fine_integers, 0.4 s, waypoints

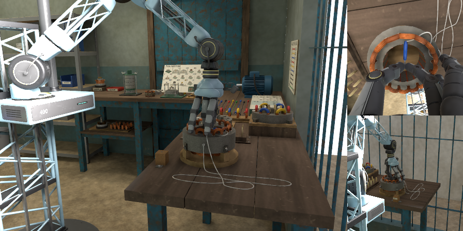R 743 217 129, 0 -7 -100, -5 -100 7, 0, tips 0 -13 176, 30 95 176, 0 9 178, -30 98 175. Base. Camera 1075 -780 406, -42 88 -22, 90 43 -3
74264,21741,12939,30663,-829,12,0,0,-1254,17569,3034,9521,17605,0,867,17791,-3034,9777,17503,0,0,0

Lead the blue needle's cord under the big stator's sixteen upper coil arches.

76326,21617,13242,30733,-1066,-995,29,0,-533,17298,3034,9428,17658,0,-220,17241,-3034,9464,17628,-38,-2,7
